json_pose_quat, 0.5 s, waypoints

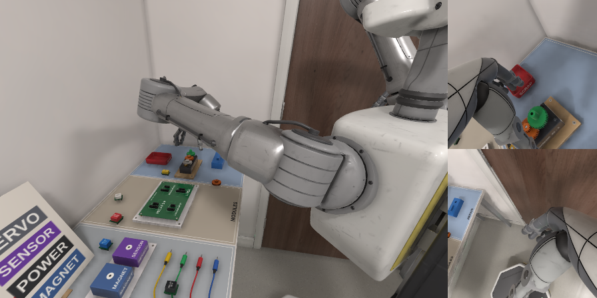R 236 -334 388, -3 74 -67, 70 -46 -55, 104, tips 9 -10 133, 25 112 135, 7 113 135, -11 113 131. L 760 180 117, 1 1 -100, -80 -60 -2, 104, tips 9 10 133, 25 -110 136, 6 -112 135, -11 -112 131. Base. Camera -97 487 534, 78 -45 -44, -49 -87 3
{"right": {"position": [0.236, -0.334, 0.388], "rotation": [0.383, -0.844, -0.349, -0.140], "gripper": 0.104, "thumb": [0.009, -0.010, 0.133], "index": [0.025, 0.112, 0.135], "middle": [0.007, 0.113, 0.135], "ring": [-0.011, 0.113, 0.131]}, "left": {"position": [0.760, 0.180, 0.117], "rotation": [0.007, -0.896, 0.445, -0.004], "gripper": 0.104, "thumb": [0.009, 0.010, 0.133], "index": [0.025, -0.110, 0.136], "middle": [0.006, -0.112, 0.135], "ring": [-0.011, -0.112, 0.131]}, "base": [0.000, 0.000, 0.000]}

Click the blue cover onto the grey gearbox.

{"left": {"position": [0.748, 0.136, 0.124], "rotation": [0.015, -0.908, 0.412, -0.068], "gripper": 0.081, "thumb": [0.011, -0.005, 0.134], "index": [0.025, -0.101, 0.135], "middle": [0.006, -0.099, 0.135], "ring": [-0.011, -0.101, 0.131]}}
